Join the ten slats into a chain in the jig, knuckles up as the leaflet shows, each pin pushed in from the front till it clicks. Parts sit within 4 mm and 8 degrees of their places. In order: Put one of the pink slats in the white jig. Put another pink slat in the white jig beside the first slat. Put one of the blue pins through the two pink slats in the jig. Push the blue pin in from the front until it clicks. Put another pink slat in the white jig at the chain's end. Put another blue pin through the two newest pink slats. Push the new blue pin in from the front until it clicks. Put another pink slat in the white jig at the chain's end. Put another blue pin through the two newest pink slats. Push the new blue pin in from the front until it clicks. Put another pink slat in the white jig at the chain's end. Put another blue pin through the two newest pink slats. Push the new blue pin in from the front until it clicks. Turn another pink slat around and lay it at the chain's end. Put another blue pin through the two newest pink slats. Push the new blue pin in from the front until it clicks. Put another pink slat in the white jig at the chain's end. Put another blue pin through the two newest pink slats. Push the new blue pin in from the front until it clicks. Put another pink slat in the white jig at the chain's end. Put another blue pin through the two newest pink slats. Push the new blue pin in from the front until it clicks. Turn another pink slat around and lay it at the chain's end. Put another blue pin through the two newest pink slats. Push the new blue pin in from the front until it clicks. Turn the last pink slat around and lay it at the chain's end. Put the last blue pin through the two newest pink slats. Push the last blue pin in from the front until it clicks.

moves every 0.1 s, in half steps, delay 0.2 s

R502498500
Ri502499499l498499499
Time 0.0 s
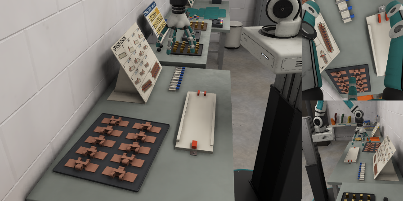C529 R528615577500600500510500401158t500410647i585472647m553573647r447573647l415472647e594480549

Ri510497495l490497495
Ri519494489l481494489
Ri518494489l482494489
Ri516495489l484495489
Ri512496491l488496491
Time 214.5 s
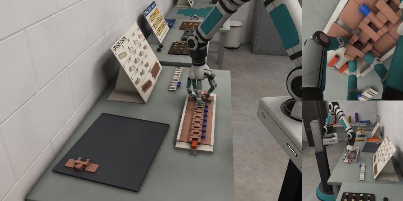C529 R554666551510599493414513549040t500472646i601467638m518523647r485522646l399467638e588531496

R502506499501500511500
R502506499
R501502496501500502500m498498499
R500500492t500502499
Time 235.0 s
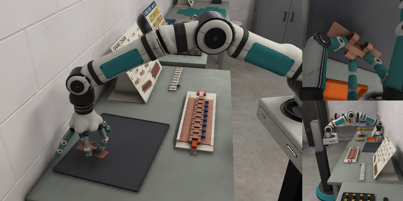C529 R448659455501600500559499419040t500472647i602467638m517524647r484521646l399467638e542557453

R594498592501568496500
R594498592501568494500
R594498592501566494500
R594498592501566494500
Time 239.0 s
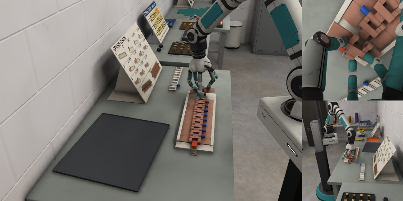C529 R556660559515599495415515550040t500472647i602467638m518524647r484522646l399467638e589532498

R500512498t500502499m498496498
R500510498
R498504500
R498500500
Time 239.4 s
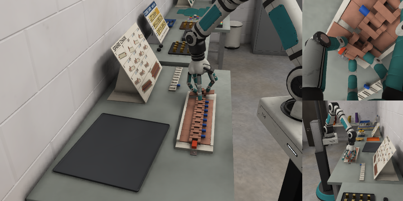C529 R556663559517598495415517551040t500472647i602467638m517524647r484521646l399467638e588533499

R500502498
hold
R505500497
R505502497500500502500
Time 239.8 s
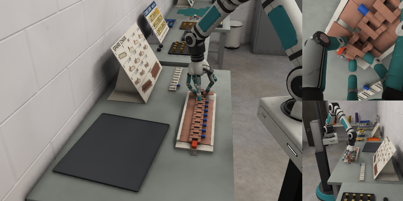C529 R556664560517598495415517551040t500472647i602467638m517524646r484521646l399467638e587534499

R505506497500500506500
R504508499503500511500
R504504499504500516500
R505502497504500517500
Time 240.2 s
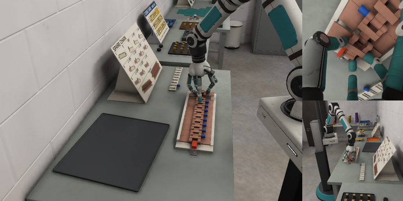C529 R556665559514599496415514551040t500472647i602467638m517524646r485521646l399467638e588534499

R504502499503500519500
R504504499503500519500
R506502500504500517500
R506502500503500513500t500502500m499498500
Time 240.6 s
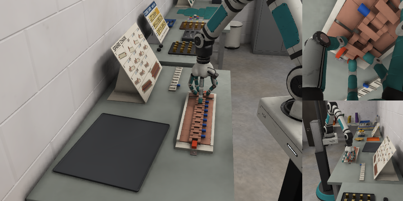C529 R556666560501600498414502551040t500472647i602467638m517524646r485521646l399467638e591531498

Rt500501500m499500500
Rt500499500m500501500r499501500
Rm500501499
Rt500499500m501501500r498502501
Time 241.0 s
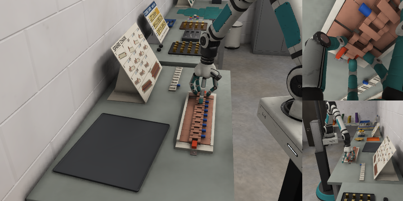C529 R557666560493600500414494551040t500471647i602467638m517524647r485521646l399467638e594530498

Rt500498500m501501500
Rt500497500m502502500r496505501
Rm501501500r495505501
Rr495506501
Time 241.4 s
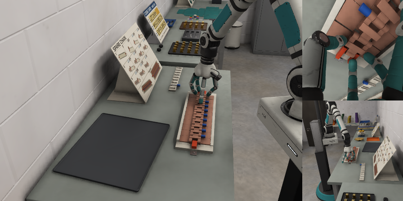C529 R557666560493600500414494551043t500469647i602467638m518525647r485521645l399467638e594530498

hold
Rr497504501
hold
hold
R500484498
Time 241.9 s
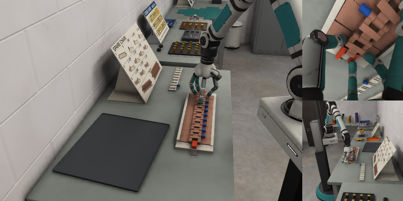C529 R557666560493600500414494551048t500467647i602467638m519526646r481526646l399467638e594530498

R500470500500502500500r499502502
R497468503500510502500i504499497r500500501l496499497
R492476508498520501500t500503500i511496491m499499500l488496491
R484488523496538501500t500506499m497496500r503496499
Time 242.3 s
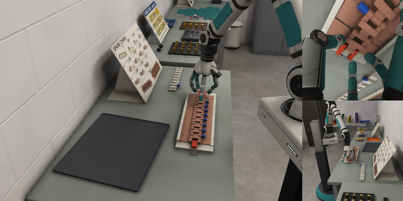C529 R557663560493600500415494552050t500467647i602467638m519526646r480528647l399467638e595529496

R475498535494558500500t500509499m495493500r505494499
R466506543492576500500t500510500m494491500r506491500l498499498
R460506550492586500500t500510500m493491500r507491500
R459506554492592500500t500504500m497495500r506491500
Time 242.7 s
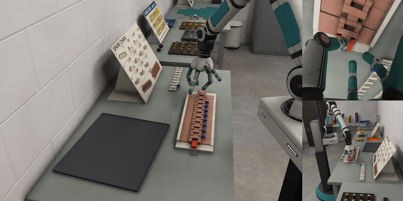C529 R553661566492600499437496578038t500475646i612463630m516522647r483524646l387464629e594530498

R459506554490594499500t500504500m497496500r503496500
R458506551490594499500t500501499m499499499r501499499
R458506549490592499500t500504498i497501503m498497498r501498498l503501503
R464504544492582498500t500501500i501500500m499499500r501498500l499500500
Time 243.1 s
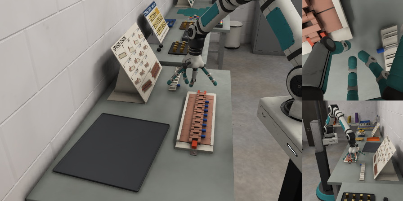C529 R544663577492600496500504600021t500482647i613463629m511515647r489515647l387463629e589538506

R472504538494570499500t500501500i499500501m499499500r501498500l501500501
R479502526496550499500t500501500i498501502m499498500r501499500l502501502
R488500515498530500500t500502499i496501503m499498499r501498499l504501503
R494498507498514500500t500499501i503499497m501500500r500500501l498499498
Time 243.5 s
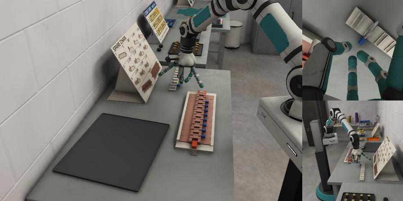C529 R536664587491600495554509583017t500484646i611464631m509513646r490514646l388464630e585548513

Ri504499496m501501501r500500501
Ri506498494l496499496
R502498499501500502500i504499496l498499498
Ri502499498l499500499
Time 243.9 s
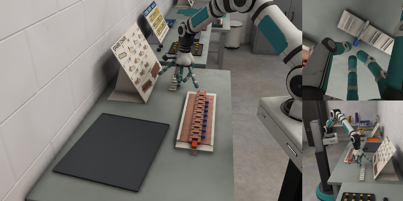C529 R535664588491599495562510578017t500484646i610464632m510513646r490513647l389464631e583550515

hold
hold
R498506500500498500500i504499496
R496516501
R493522502500496500500
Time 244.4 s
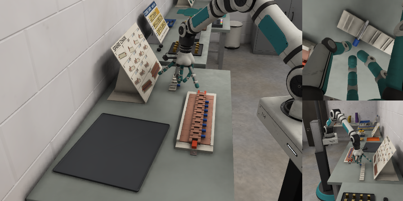C529 R535664588490599495562510578017t500483647i609464632m510513647r490513647l388463630e584550515

R495524503
R498522500
R500516498
R500506498
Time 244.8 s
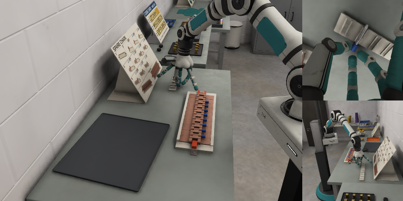C529 R533669589491599495560510579017t500483647i610464632m510513647r490513647l388463629e582553516

hold
R502498499
Rt500503500i503499497m497497500r503497500
Rt500505500m497496500r504496500
Rt500505500m496495500r504495500
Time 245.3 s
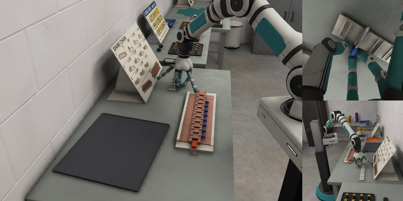C529 R533671589491599495560510579017t500483647i610464632m510513647r490513647l388463629e582555517

Rt500501500m496495499r504495499
Rm499499499r504494499
Rt500502499m498497499r504495501
Rt500505498i501499499m498497498r502498498l502501502
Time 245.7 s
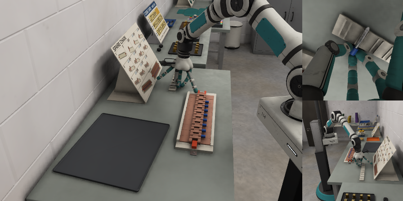C529 R533671589491599495561510579009t500487647i610464632m508510648r493509648l388463629e582555517

Ri501500499l503501503
Rt500504498i500500499l504501503
Ri499500500l502501502
Ri497501502l501500501
